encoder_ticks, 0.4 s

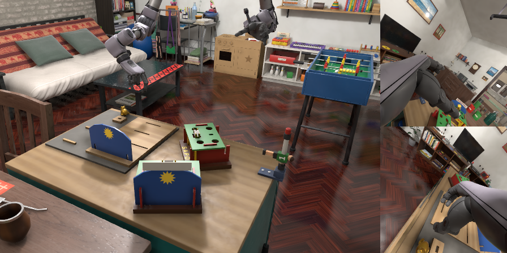R joints 5 22 90 59 -80 -73, 438 -310 938, 4 2 -100, 34 94 3, 54, tips 15 13 124, 24 81 125, 5 81 125, -11 40 66, -27 38 59. L joints -28 15 138 155 25 -69, 431 186 1213, 83 -52 -18, -55 -81 -21, 96, tips 15 12 123, 26 -105 124, 5 -106 125, -16 -106 122, -40 -102 103. Torso joints 663. Base. Camera 1751 119 1443, -88 -12 -46, -14 99 2
2100,2303,3070,2715,1139,1219,54,15,13,124,24,81,125,5,81,125,-11,40,66,-27,38,59,1730,2215,3620,3807,2334,1258,96,15,12,123,26,-105,124,5,-106,125,-16,-106,122,-40,-102,103,663,0,0,2048

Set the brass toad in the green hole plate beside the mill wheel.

2046,2310,3084,2662,1275,1235,53,15,13,124,24,81,125,5,81,125,-11,40,66,-27,38,59,1730,2214,3620,3807,2334,1258,96,15,12,123,26,-105,124,5,-106,125,-16,-106,122,-40,-102,103,663,0,0,2048
